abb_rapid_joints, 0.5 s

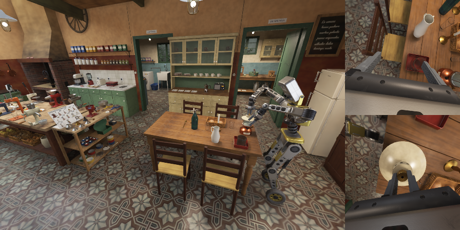R joints 122 38 -121 110 -70 73 119, 410 -159 285, 0 0 -100, 84 54 0, 25. L joints -14 119 25 118 97 -59 43, 455 319 398, 53 0 -85, -1 -100 0, 110. Torso joints 459. Base. Camera 681 1789 1084, 35 -84 -41, -93 -37 -3
T_ROB_R: MoveAbsJ [121.5,38.5,-121.1,110.1,-70.1,73.1,119.3], vmax, fine, tool0;
T_ROB_R: g_MoveTo 25.2;
T_ROB_L: MoveAbsJ [-14.1,119.4,24.7,118.3,97.5,-58.9,43.4], vmax, fine, tool0;
T_ROB_L: g_MoveTo 110.0;
Set_torso [458.6];
Set_base [0.0,0.0,0.0];

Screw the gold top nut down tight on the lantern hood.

T_ROB_R: MoveAbsJ [122.0,37.7,-122.6,110.1,-69.7,71.7,135.2], vmax, fine, tool0;
T_ROB_R: g_MoveTo 0.2;
T_ROB_L: MoveAbsJ [-14.3,119.5,24.8,118.1,97.6,-58.8,43.3], vmax, fine, tool0;
